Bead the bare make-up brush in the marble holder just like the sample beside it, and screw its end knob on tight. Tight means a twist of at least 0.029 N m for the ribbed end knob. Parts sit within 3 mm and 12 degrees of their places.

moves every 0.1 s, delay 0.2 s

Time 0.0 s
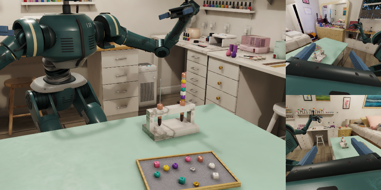C518 R393529504597508524525478406110e326586532 L531522591447510416419522554110e527572674

hold
R500497500 L500497500
R500490500e500490500 L500490500e500490500
R500482500e500482501 L500483500e500482501
R500479500e500479501 L500479500e500479501
R500482500e501482501 L500482500e499481500
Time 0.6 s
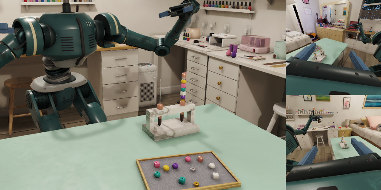C518 R393526504597507524525478406110e325584531 L531518591447510416419522554110e527570674

R500488500e501487501 L500487500e499487500
L500495500
hold
hold
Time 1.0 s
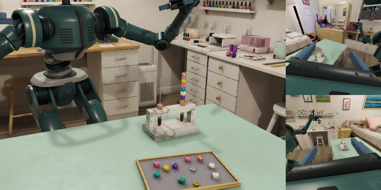C518 R393519504597508524525478406110e326576532 L531511591447510416419522554110e527562674

hold
hold
B500499501
B501496506
B503492514
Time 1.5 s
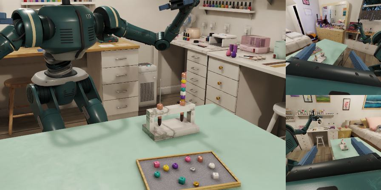C518 R393519504597508524525478406110e326576532 L531512591447510416419522554110e527562674

B504487523
B506482532
B507478539
B509475545
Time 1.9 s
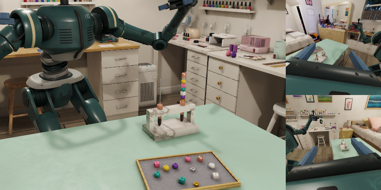C518 R398519499595508529530478407110e328576526 L530512594451510413416522550110e523562676

B510472550
B511468556
B512467559
B513465562
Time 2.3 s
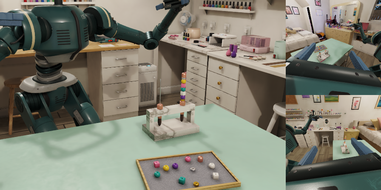C518 R411519489590508543543478413110e337576506 L529512602464510407410522537110e510562682

B513464564
B513464564
B513465562
B512466562
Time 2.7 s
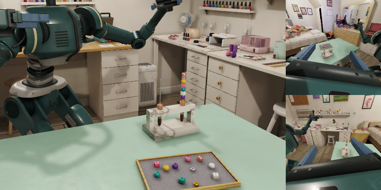C518 R430520478580508559559478422110e355576481 L524512611483510402404522519110e492562686

B511468558
B511470554
B510472549
B508476543
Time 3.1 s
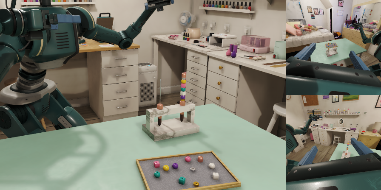C518 R451519471568508573573478435110e376576460 L519511619501510400402522501110e472562687

B507480536
B505484529
B504488521
B502493512
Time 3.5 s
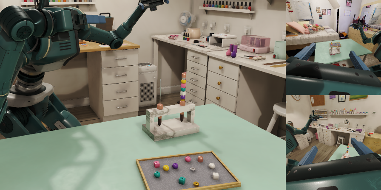C518 R465519469558508581580478444110e394576448 L514512624513510401403522489110e459562685

hold
hold
hold
hold
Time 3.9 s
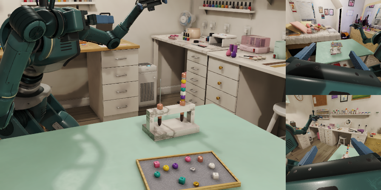C518 R469519468556508583582478447110e400576444 L513512625516510402403522486110e455562684

R503503498500502501500
R506506497501505502494
R510511495501509503500
R515516492502512505491
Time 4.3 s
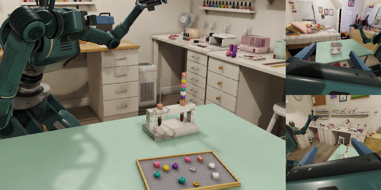C518 R470520468558508581581479445110e399576444 L513512625516510402403522486110e455562685

R519519490502514507500
R520521489502516507495
R520522488502517507500
R519522487503517507494
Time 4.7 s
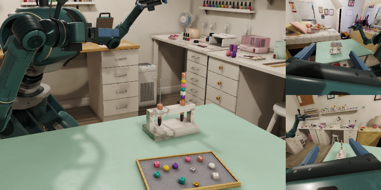C518 R477528464571511569570487430094e397580447 L513512625516510402403522486110e455562684

R520522488503517507500
R520522488502517507494
R519522487502517507500
R518523487502517507495
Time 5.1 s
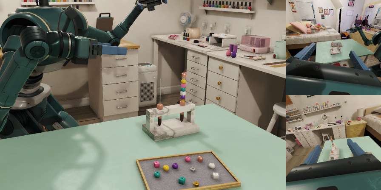C518 R485537459585517550551496414082e392583450 L513512625516510402403522486110e455562684

R518523488502517507500
R518522487502518507494
R517521487502517507500
R517522487502517507494
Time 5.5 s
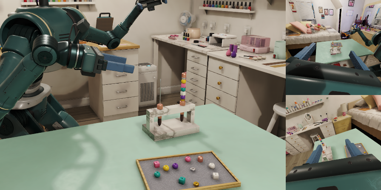C518 R493547453593525527527503404071e388584451 L513512625516510402403522486110e455562684

R518523487503517507500
R517523487503517507495
R516522487502518507500
R516522487502518507494
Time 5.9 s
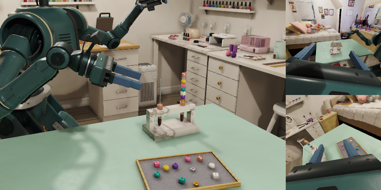C518 R501557448594534505502508400060e388581449 L513512625516510402403522486110e455562684

R515522488502517507500
R515523487502517507494
R515522488502517507500
R515522488502517507495
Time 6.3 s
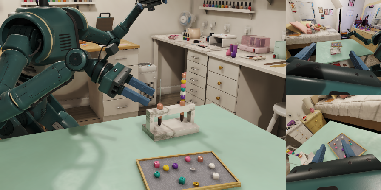C518 R508567443588544482475510404048e393579447 L513512625516510402403522486110e455562684

R515522488502517507500
R514523489503517507494
R513522490503517507500
R514522490502517507494
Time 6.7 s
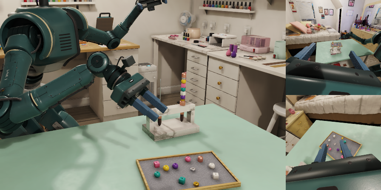C518 R514577437575554462451509414037e405580447 L513512625516510402403522486110e455562685

R515522491502516507500e530495505
R514521491502516506495e527481495
R512520489502517506500e526477494
R512522489502516506497e528480499
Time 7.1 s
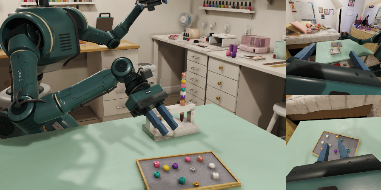C518 R521587433558563448430506429025e419581450 L513512625516510402403522486110e455562685

R513525487502513505500e525487504
R513528485501509504500e520492506
R510523489501504502500e512494503
R506515493e505494499
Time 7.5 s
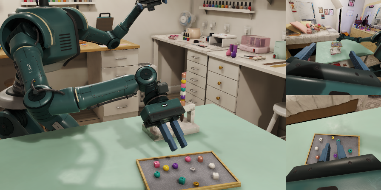C518 R526598427539568438415501447022e431572450 L513512625516510402403522486110e455562685

R502507496500500500500e501496498
hold
hold
hold
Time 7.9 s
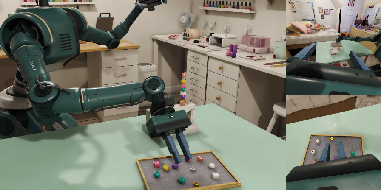C518 R528604424537569437414500449022e434570450 L513512625516510402403522486110e455562684

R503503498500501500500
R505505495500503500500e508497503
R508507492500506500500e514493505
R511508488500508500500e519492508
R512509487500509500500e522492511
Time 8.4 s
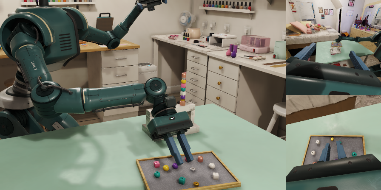C518 R530605423536569437413500451022e436570451 L513512625516510402403522486110e455562684

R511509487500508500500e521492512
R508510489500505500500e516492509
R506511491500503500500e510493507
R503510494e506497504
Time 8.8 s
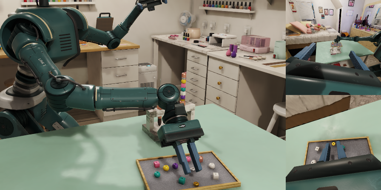C518 R534609417527569433407500462022e445566455 L513511625516510402403522486110e455562684

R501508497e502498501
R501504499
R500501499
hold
